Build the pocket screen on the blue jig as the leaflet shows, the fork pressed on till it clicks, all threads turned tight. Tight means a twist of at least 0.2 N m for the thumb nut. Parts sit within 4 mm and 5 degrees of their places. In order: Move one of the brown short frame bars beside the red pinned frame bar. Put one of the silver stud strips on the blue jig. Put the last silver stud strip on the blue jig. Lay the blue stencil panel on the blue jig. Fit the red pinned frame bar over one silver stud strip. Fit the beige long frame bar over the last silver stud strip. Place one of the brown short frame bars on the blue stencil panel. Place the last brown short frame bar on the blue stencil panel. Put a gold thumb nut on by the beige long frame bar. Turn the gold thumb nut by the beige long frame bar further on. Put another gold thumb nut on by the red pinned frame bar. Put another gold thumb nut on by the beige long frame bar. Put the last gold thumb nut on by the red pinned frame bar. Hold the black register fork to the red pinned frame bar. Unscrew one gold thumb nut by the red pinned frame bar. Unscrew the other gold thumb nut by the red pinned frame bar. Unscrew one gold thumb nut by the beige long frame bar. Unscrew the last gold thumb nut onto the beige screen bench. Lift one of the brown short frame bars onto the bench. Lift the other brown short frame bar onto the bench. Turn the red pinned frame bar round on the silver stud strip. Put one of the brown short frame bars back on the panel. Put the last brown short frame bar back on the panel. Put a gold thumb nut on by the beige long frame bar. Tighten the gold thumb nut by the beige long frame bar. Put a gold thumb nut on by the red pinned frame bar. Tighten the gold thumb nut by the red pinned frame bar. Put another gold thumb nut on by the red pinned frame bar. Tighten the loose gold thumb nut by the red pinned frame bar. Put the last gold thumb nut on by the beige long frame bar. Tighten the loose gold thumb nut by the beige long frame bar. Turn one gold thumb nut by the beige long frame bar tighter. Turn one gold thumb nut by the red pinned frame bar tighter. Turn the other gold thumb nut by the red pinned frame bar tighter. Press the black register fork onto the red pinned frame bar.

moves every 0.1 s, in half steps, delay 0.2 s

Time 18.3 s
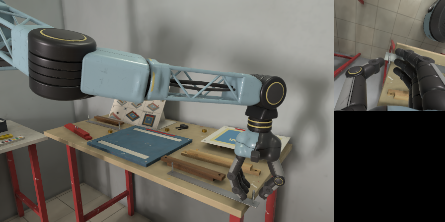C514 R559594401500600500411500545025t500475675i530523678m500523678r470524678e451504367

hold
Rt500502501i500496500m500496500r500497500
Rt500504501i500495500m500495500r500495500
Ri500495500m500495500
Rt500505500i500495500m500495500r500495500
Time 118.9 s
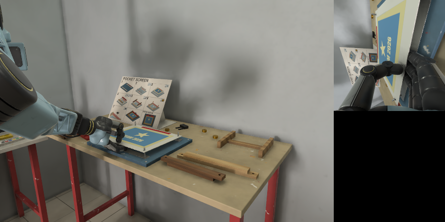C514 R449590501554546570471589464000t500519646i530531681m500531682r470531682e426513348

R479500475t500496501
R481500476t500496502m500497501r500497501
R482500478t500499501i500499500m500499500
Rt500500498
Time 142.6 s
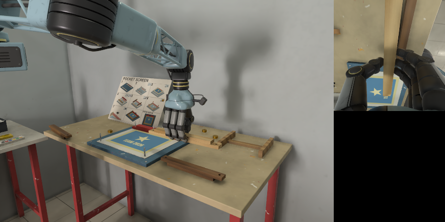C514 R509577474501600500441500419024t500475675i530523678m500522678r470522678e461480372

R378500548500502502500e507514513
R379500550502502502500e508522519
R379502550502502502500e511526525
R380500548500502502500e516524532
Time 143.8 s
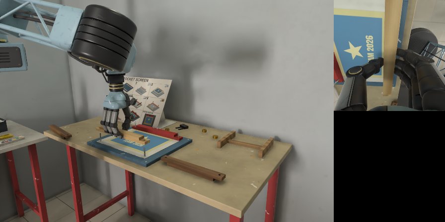C514 R447583499501600500439500421024t500475675i530523678m500522678r470522678e467493387

hold
hold
R500500500
R498506500498498502500
R498510500496498504500
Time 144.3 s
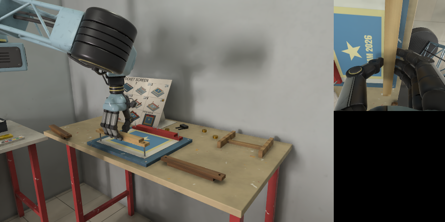C514 R447584499500600500439500421024t500475675i530523678m500522678r470522678e467494387

R498512502
R500510502
R500510500
R500512498
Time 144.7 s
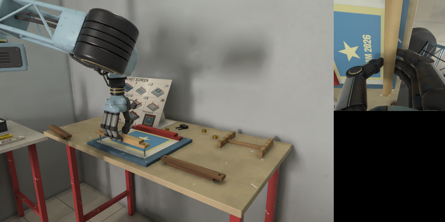C514 R446587499499600498439497421024t500475675i530523678m500522678r470522678e468495389

R500514500
R500512500
R500510500
R500510500e494514497
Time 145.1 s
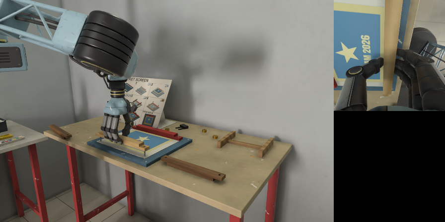C514 R446589499498600498439497421024t500475675i530523678m500522678r470522678e467495389

R500512500e494514497
R498512500
R498512500
R500512500
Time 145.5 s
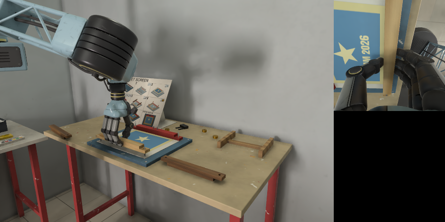C514 R446591499499600498439498421024t500475675i530523678m500522678r470522678e467498389

R500512500
R500510500
R500510500
R500510500
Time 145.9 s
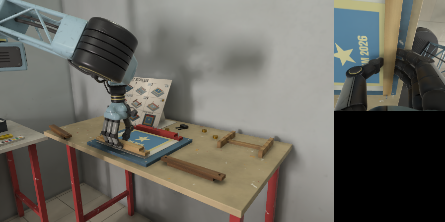C514 R446594499498600498439497421024t500475675i530523678m500522678r470522678e466499389

R500512500t500529488i500483494
R500510500
R500500500
hold
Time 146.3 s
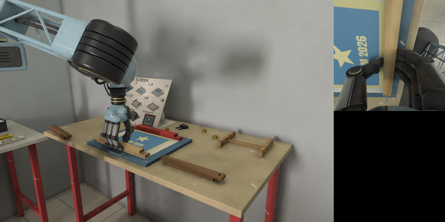C514 R446596499499600498439498421023t500476675i530523678m500522678r470522678e466500389

R500500500
hold
hold
hold
Rt500527488i500484494m500484494
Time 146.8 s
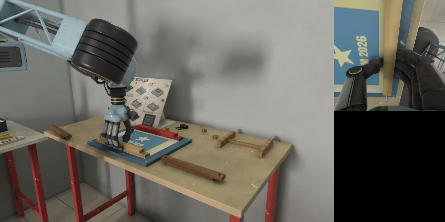C514 R446596499499600498439498421024t500475675i530523678m500522678r470522678e466499389

Rt500514496i500492498m500492498r500492498
Rt500499500i500500501m500500501r500500501
Ri500501500m500501500r500501500
hold
Rt500500499i500501499m500501499r500501499
Rt500499499i500501499m500501499r500501499
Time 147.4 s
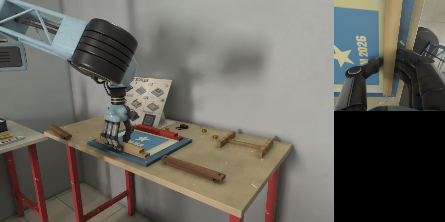C514 R446596499499600498439498421028t500473676i530524679m500524679r470524679e466499389

Rt500495500i500505500m500506500r500506500
Rt500492501i500506500m500508500r500508500
Rt500491501i500505500m500505500r500506500
Rt500492501r500502500
hold
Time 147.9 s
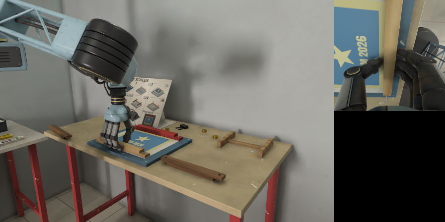C514 R446596499499600498439498421035t500471675i530528678m500529678r470528678e466499389

Rt500496500
hold
hold
Rt500499500
hold
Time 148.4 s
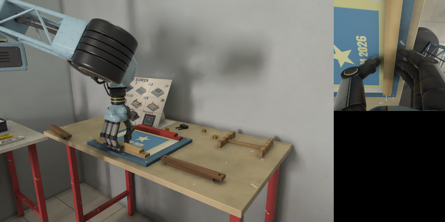C514 R446596499499600498439498421044t500464676i530531678m500531678r470530678e466499389

Rt500501501
R500496500t500500501
R500480498t500504499i500498499m500498499r500499499
R507460495500500498500t500502500i500501500m500501500r500501500
R524438485502500496500e497460471
R546432471505500493500t500501500e488450450
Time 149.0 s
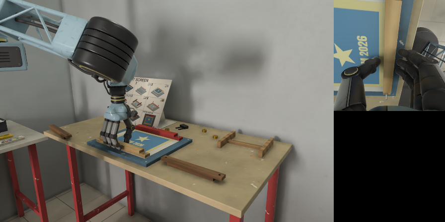C514 R446593499499600498439498421042t500465676i530530678m500530678r470530678e467498389

R570450452510500483500e469452422
R590478438513500471500e453462406
R597494431514500465500e439476398
R599500429510500463500e440480408
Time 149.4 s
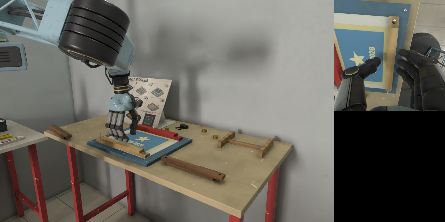C514 R457582492508600503439507421042t500466676i530531678m500531678r470531678e464489380

R601500429505502470500e448480427
R601502431500502480500e462470445
R605500432497502492500e476462465
R604500434494502501500e490456481
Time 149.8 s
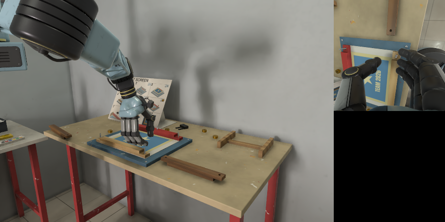C514 R478582478528595509442524422042t500466676i530532678m500531678r470531678e453484362

R608498434492502517500e506446499
R606500434491500529500e518448514
R608500434492500535500e523462523
R600508439494500536500e527490531
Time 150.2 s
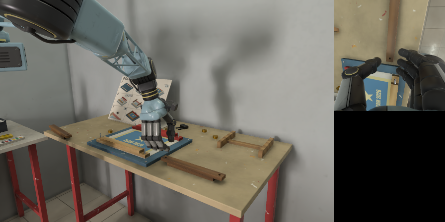C514 R502582462520598503440515421042t500466676i530532678m500531678r470531678e452473358

R578526453497502528500
R552546468498502516500
R526550483499500506500
R509538493
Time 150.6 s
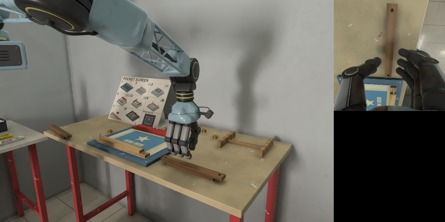C514 R517586453501600501438501421042t500466676i530532678m500531678r470531678e455472363

R500522500
hold
hold
R500500500
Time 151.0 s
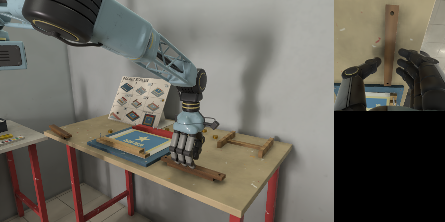C514 R519592452500600501438500421042t500466676i530532678m500531678r470531678e457477365

hold
R500510500
R498526502
R498538502e501528506
R498540502e501530506
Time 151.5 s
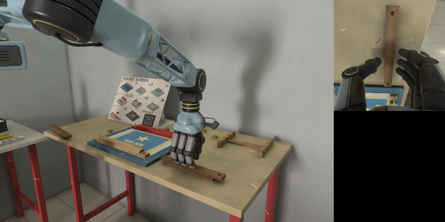C514 R519594451500600500438500421042t500466676i530532678m500531678r470531678e457478366

R498530500e500524504
hold
hold
hold
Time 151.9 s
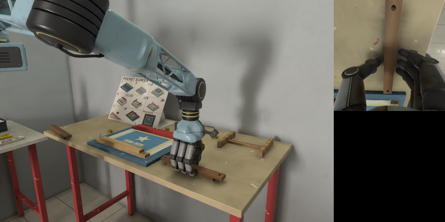C514 R519600452500600500438500421042t500466676i530532678m500532678r470531678e457482367

Rt500502500i500498500m500498500r500498500
Rt500505500i500495500m500494500r500494500
Rt500509500i500491500m500491500r500491500
Rt500511500i500489500m500489500r500489500
Rt500512500i500489500m500489500r500490500
Rt500506498i500498499m500497499r500497499
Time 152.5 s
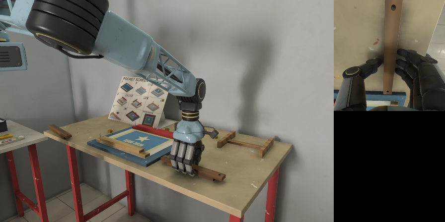C514 R519600452500600500438500421035t500470676i530527678m500527678r470527678e457482367

Rt500517493i500494497m500493497r500493497
Rt500527487i500488494m500488494r500487494
Rt500528486i500486494m500486494r500486494
Rt500528487i500484494m500484494r500484494
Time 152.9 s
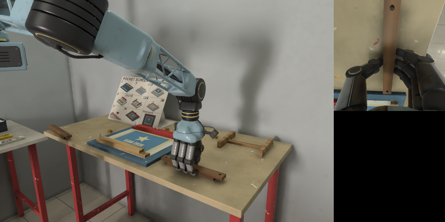C514 R519600452501600501438501421026t500474676i530523678m500523678r470522678e457482366

Ri500484495
Rt500527488
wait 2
R500488500
R500468500
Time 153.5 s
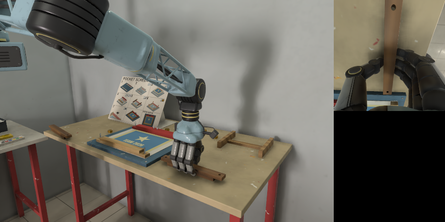C514 R519600452500600500438500421024t500476675i530523677m500523677r470522677e457482367

R498436504500506500500
R493406511500514500500e499446490
R484404530500530500500e499470494
R474424553500548500500e505492507
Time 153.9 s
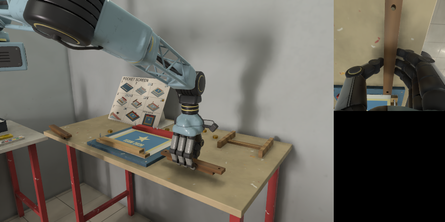C514 R519592452500600500436500423024t500476675i530523678m500523677r470522677e457478366

R464452570500562502500e514500518
R461474574500568500500e523502531
R459492574500570500500e522516533
R462498570500570500500e520522533
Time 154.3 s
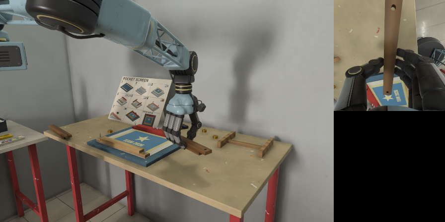C514 R513578463500600500414501449024t500476675i530523678m500523677r470522677e458474366

R462500570500570502500e522524537
R464498568500568500500e522524539
R461498572500568500500e523524543
R459498574500568500500e523526545
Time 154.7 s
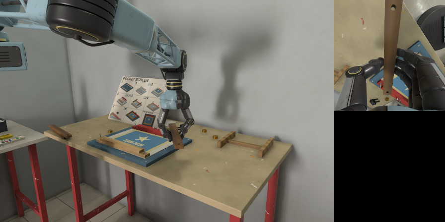C514 R505578477500600500400500497024t500476675i530523678m500523677r470522677e462477373

R459502576500568500500e522532549
R459520572500562500500
R464534562500554500500
R477544540500534500500
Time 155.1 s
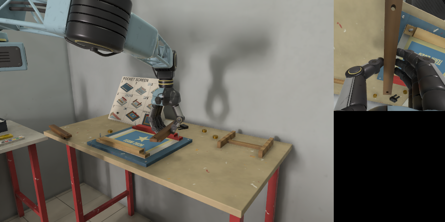C514 R497578492500600500410500543024t500476675i530523678m500523677r470522677e466483382

R490542519500516500500
R498526504
R500510498502502500500
hold
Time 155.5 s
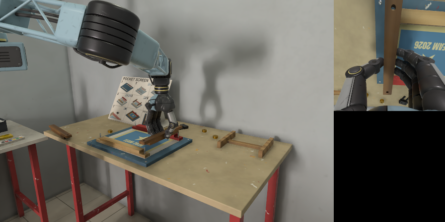C514 R493586499500600499421500561024t500476675i530523678m500523677r470522677e469490389

hold
R500498500
R500502500
R500506500504500502500
R502510500505500505500
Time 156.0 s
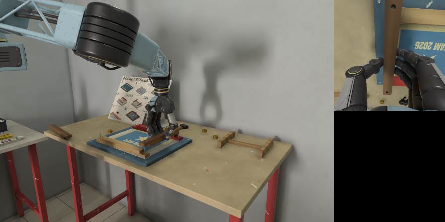C514 R493587499500600500421500561024t500476675i530523678m500523677r470522677e468491389

R502510500e493520495
R500512502502500502500e496516500
R498512502e498512502
R500512500
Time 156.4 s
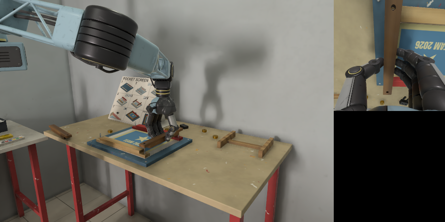C514 R493588499498600502421497561024t500476675i530523678m500523677r470522677e467493388

R500512500
R500512500t500527489i500483494
R500510500
R500510500
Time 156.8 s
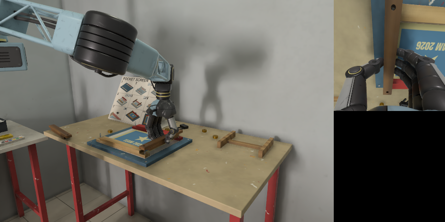C514 R493591499497600503421496561024t500476675i530523678m500523677r470522677e467495388

R498510500
R498512500
R500512500
R500512500
